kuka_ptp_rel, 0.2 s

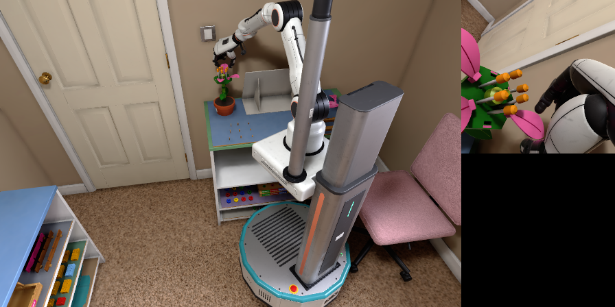R joints 12 35 83 -120 -40 83, 817 -65 1035, 34 -22 -91, 61 79 4, 30, tips 21 31 176, 21 103 178, 9 62 98, -14 58 86, -31 57 78. Torso joints 576. Base. Camera -574 730 1766, 64 -37 -67, -53 -85 -4

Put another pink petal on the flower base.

PTP_REL {A1 -0.09, A2 -0.17, A3 -0.01, A4 -0.22, A5 -0.07, A6 0.35}
GRIP(30.5)
SET_middle({middle_x 0.0, middle_y 0.5, middle_z -0.6})
SET_ring({ring_x -0.6, ring_y -0.4, ring_z 2.7})
SET_little({little_x -0.1, little_y -0.3, little_z 2.5})
